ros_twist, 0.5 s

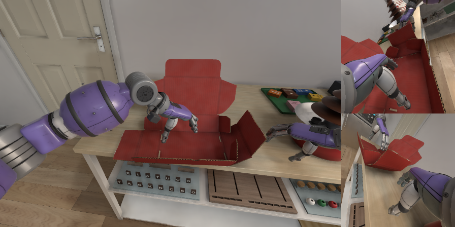R 588 -313 801, 20 25 -95, 60 73 33, 73, tips 15 3 124, 21 91 125, 4 90 125, -12 91 122. L 573 29 835, 2 -2 -100, -53 85 -3, 96, tips 15 12 123, 21 -106 124, 4 -106 125, -13 -107 121. Base. Camera 205 12 1197, 80 11 -60, 13 -99 0

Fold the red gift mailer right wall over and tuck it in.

right_twist: {linear: {x: 0.000, y: 0.000, z: 0.000}, angular: {x: 0.00, y: 0.00, z: 0.00}}
right_gripper: {position: 0.072}
right_thumb: {thumb_x: 0.000, thumb_y: 0.000, thumb_z: 0.000}
right_index: {index_x: 0.000, index_y: 0.000, index_z: 0.000}
right_middle: {middle_x: 0.000, middle_y: 0.000, middle_z: 0.000}
right_ring: {ring_x: 0.000, ring_y: 0.000, ring_z: 0.000}
left_twist: {linear: {x: -0.091, y: -0.005, z: 0.035}, angular: {x: -0.06, y: -0.04, z: 0.59}}
left_gripper: {position: 0.096}
left_thumb: {thumb_x: 0.000, thumb_y: 0.000, thumb_z: 0.000}
left_index: {index_x: 0.000, index_y: 0.000, index_z: 0.000}
left_middle: {middle_x: 0.000, middle_y: 0.000, middle_z: 0.000}
left_ring: {ring_x: 0.000, ring_y: 0.000, ring_z: 0.000}
cmd_vel: {linear: {x: 0.000, y: 0.000}, angular: {z: 0.000}}
